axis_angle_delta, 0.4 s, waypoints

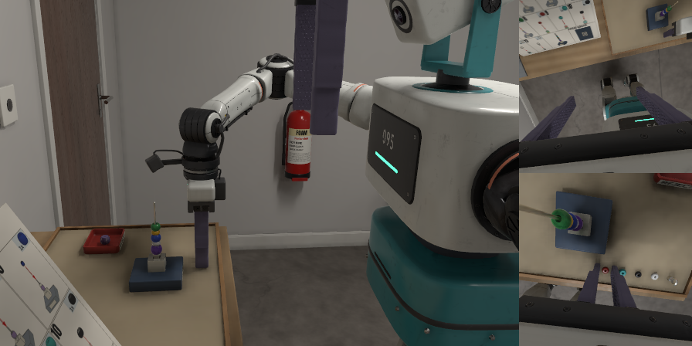R 422 -207 24, 0 0 -100, 7 -100 0, 23. L 278 126 370, 0 0 -100, 0 -100 0, 128. Base. Camera 361 628 453, -5 -95 -29, -100 5 2

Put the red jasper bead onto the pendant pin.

right position: 0.0 0.0 0.1; rotation: 0.19 -0.96 -0.19 0.1; gripper: 1.1
base: 0.0 0.0 0.0
